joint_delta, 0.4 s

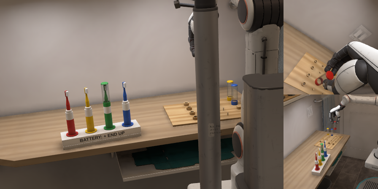R joints -6 -8 98 -20 62 -12, 589 63 290, 0 -1 -100, 100 3 0, 19, tips 21 45 176, 34 86 178, 9 85 178, -15 61 80, -31 60 73. Torso joints 407. Camera -914 320 639, 95 -2 -31, -4 -100 -8

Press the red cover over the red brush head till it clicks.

R384510467455539548485t501513496i499493498m500495498r500501500l501500500
